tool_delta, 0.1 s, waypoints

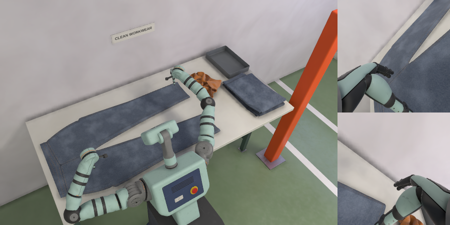R 70 1441 1601, 1 99 15, -18 -15 97, 81, tips 13 -10 103, 18 89 104, 3 90 105. L -394 1433 905, 0 100 0, 52 0 -85, 81, tips 13 10 103, 18 -89 104, 3 -90 105. Base. Camera 1554, 2 75 66, 100 -3 0

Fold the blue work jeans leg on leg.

R498494502506503506500t500500500i500500500m500500500 L499500500500500500500 B501500501
